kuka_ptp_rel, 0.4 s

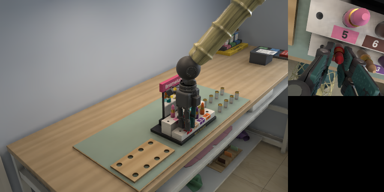R joints 146 14 27 120 -40 -41 50, 616 -86 934, 0 1 -100, 0 -100 -1, 18. Torso joints 554. Base. Camera 82 685 1519, 63 -64 -44, -73 -68 -5

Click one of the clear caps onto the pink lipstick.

PTP_REL {A1 0.07, A2 0.02, A3 0.04, A4 0.01, A5 0.04, A6 -0.01, A7 -0.01}
GRIP(29.7)
